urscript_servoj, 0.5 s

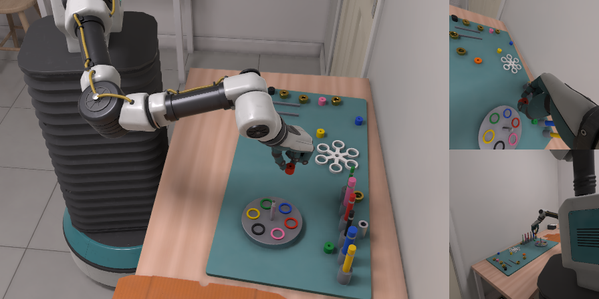R joints 20 71 86 88 -73 -30, 466 -547 164, 0 0 -100, 90 43 0, 2, tips 16 38 124, 15 64 125, 6 45 62, -10 43 56, -22 42 51. Torso joints 315. Base. Camera 257 -1328 970, 6 72 -69, 100 -8 0
servoj([0.3459, 1.2438, 1.5033, 1.5367, -1.2684, -0.5163])
rq_move(250)
set_thumb([0.016, 0.038, 0.124])
set_index([0.015, 0.064, 0.125])
set_middle([0.006, 0.045, 0.062])
set_ring([-0.010, 0.043, 0.056])
set_little([-0.022, 0.042, 0.051])
set_torso([0.315])
set_base([0.000, 0.000, 0.0000])

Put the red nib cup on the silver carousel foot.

servoj([0.4115, 1.0770, 1.1860, 1.4100, -1.2298, -0.7390])
rq_move(255)
set_thumb([0.017, 0.050, 0.120])
set_index([0.017, 0.052, 0.122])
set_middle([0.006, 0.045, 0.063])
set_ring([-0.011, 0.043, 0.055])
set_little([-0.021, 0.042, 0.051])
